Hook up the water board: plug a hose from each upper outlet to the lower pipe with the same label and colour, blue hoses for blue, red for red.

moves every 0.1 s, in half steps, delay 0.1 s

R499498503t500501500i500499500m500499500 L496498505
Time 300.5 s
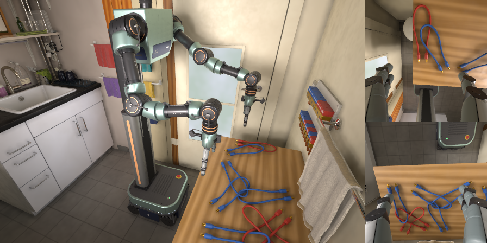C531 R526633398500600500534500594126t500425646i512574647m488574647e453582429 L593633486500600500466500406126t500575645i512426647m488426647e531554534

R512488505498500497500t500509500i500491500m500491500 L501506518500496500500
R531474509495502491500t500512500i500488500m500488500 L509518539500492500500
R555458514492506486500t500511500i500489500m500489500 L517534567500486500500
R576446518492508482500t500508499i500490499m500490499 L520546588498484501500
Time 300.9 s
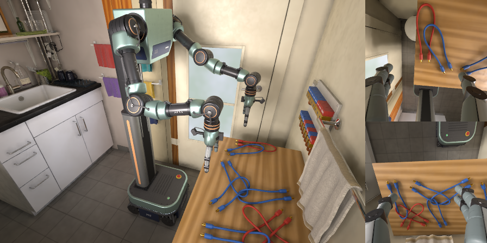C531 R530630398503600498535501594112t500435646i512564647m488564647e455582430 L594636491500600500470500405126t500575645i512426647m488426647e532556535

R588436520488508477500t500507500i500489500m500489500 L517554604501482502500
R596432520486508473500t500506500i500489500m500489500 L511558612503480501500
R595432518488508472500t500506500i500488500m500488500 L499554612502480499500
R596430517490506471500t500507500i500489500m500489500 L488554617503482498500
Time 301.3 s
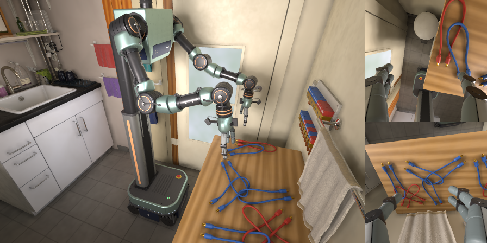C531 R550618402519598489540502592091t500443646i512551647m488551647e465582435 L598647511499600501483501401126t500575645i512426647m488426647e531565546

R594430517490506471500t500508500i500489500m500489500 L475548615503486498500
R592432518489506469500t500508500i500488500m500488500 L466544611505488497500
R597430519488506468500t500509500i500488500m500488500 L451540610506488499500
R597430522488506468500t500509500i500488500m500488500 L440532606506490499500
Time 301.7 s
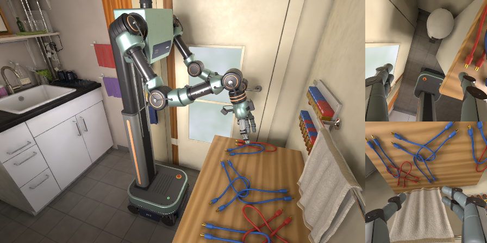C531 R570603404539590481545500590069t500452646i512538647m488538647e477579441 L593658535500600504493504400126t500575645i512426647m488426647e522578560

R594432521489506469500t500509500i500495500m500495500 L430522593503494498500
R594430521487506470500t500510500i500494500m500494500 L417516584
R594430521486506469500t500512500i500496500m500496500 L408506569502500499500
R593430524486508469500t500508500i500499500m500499500 L402498558
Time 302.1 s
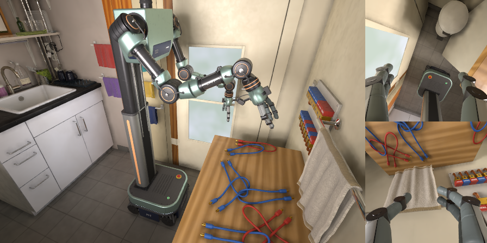C531 R591589408555578472548498588049t500463646i512529647m488529647e488575449 L578662554501600506497506400126t500575645i512426647m488426647e506589574

R586436523489508469500t500510498i500490498m500490498 L398488547499502498500
R575440521491506473500t500504500i500499500m500499500 L392480538497504499500
R560450515495504475500t500509498i500493499m500493499 L387470530497504502500
R544460511497504479500t500500501i500503501m500503501 L388462522497504502500
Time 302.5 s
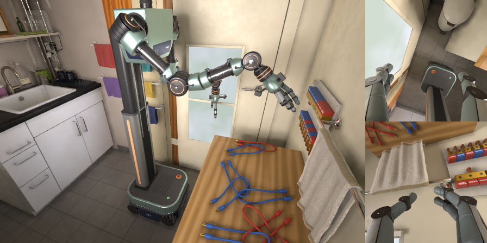C531 R610575413569562463552494585033t500474645i512523646m488523646e499567456 L554658564502600505495505400126t500575645i512426647m488426647e478593588

R525474506499502487500 L391458516495504503500
R508486502499500494500 L402456512495506503500
Rt500499500 L423460508494504501500
L440466505
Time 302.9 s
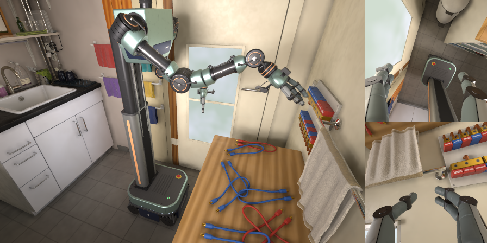C531 R614572413572557462552491585035t500473646i512525647m488525647e500565457 L536651566501600501492501400126t500575645i512426647m488426647e463590594

L463478504498502501500
L484490500
hold
hold
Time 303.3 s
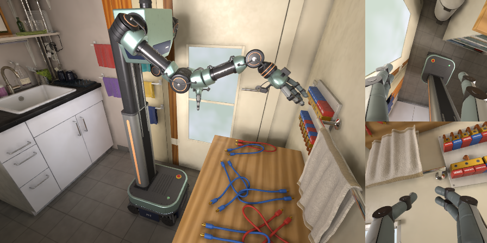C531 R614572413572557462552491585035t500473646i512526647m488526647e500565457 L529647567501600500491500400126t500575645i512426647m488426647e455587597

hold
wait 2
R496496500 L497498502
R496496500
R496496500
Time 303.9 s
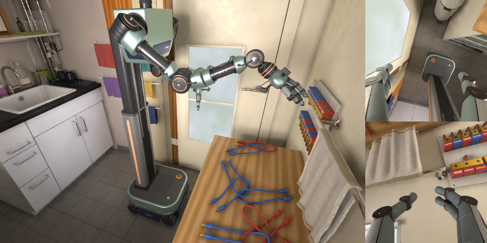C531 R614572413572557462552491585035t500473646i512526647m488526647e500565457 L529647567500600500491500400126t500575645i512426647m488426647e455587597

hold
L497498499
hold
B502498508
B505495523
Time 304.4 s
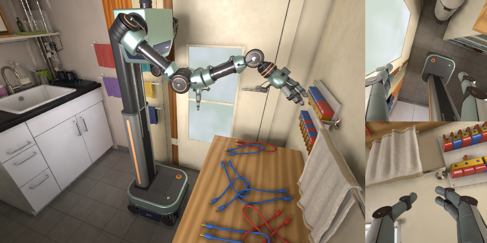C531 R614572413572557462552491585035t500473646i512526647m488526647e500566457 L529647567500600500491500400126t500575645i512426647m488426647e455587597

B509492542
B512489556
B514488563
B514488560
